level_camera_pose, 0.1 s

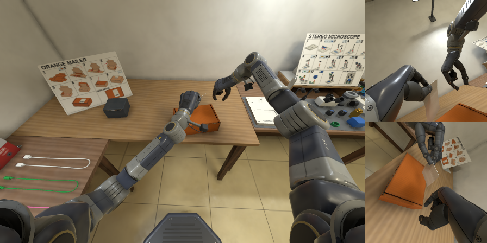R 205 456 577, 9 98 17, -99 7 13, 14, tips 15 27 125, 15 67 125, 6 44 74, -10 40 66, -21 39 60. L 75 404 509, 40 52 76, -8 84 -53, 0, tips 22 -47 122, 17 -55 126, 6 -45 63, -10 -43 56, -22 -42 51. Base. Head 0 48. Camera 1360, 0 75 67, 100 0 0
R551614394509598517401507513014t500500500i500500500m500500500r500500500l500500500 L519601377540552576492584447000t500500500i500500500m500500500r500500500l500500500 B500500500 E500500

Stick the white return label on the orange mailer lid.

R551614394509598516401507513014t500501500i500499500r499500500 L518601379551551570484585450000t499490496i502513495 E501500
